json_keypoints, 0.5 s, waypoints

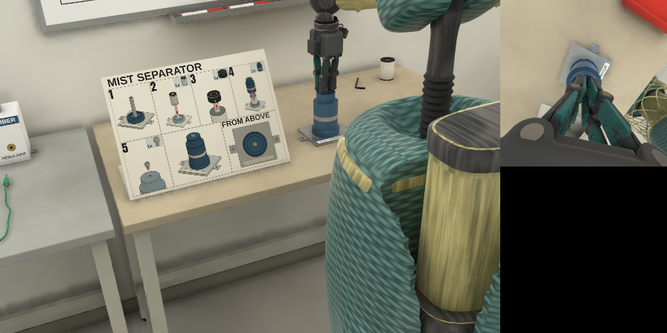R 676 -136 152, 1 0 -100, -99 -14 -1, 6. Base. Camera -585 515 700, 83 -27 -49, -35 -94 -6
{"arm": {"points": [675.0, -136.4, 271.7, 689.2, -134.6, 151.8, 663.3, -138.2, 151.6]}, "base": [0.0, 0.0, 0.000]}

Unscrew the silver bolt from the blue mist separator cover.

{"arm": {"points": [675.5, -136.0, 272.5, 680.3, -127.4, 152.5, 672.6, -145.8, 152.5]}, "base": [0.1, 0.0, 0.000]}
